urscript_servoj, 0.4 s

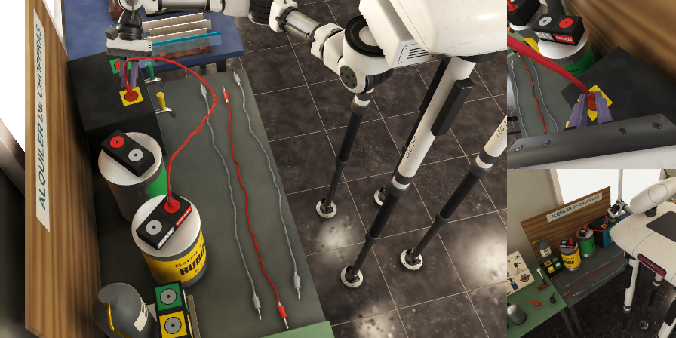R joints 68 83 -77 67 -62 83 111, 820 -227 276, 26 63 -73, 93 -38 0, 15. Torso joints 667. Base. Camera 708 740 1305, -13 -51 -85, -97 24 0
servoj([1.1829, 1.4433, -1.3408, 1.1719, -1.0782, 1.4573, 1.9333])
rq_move(219)
set_torso([0.667])
set_base([0.000, 0.000, 0.0000])

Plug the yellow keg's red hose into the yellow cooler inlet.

servoj([1.1835, 1.4207, -1.3577, 1.1711, -1.0936, 1.4397, 1.9169])
rq_move(255)
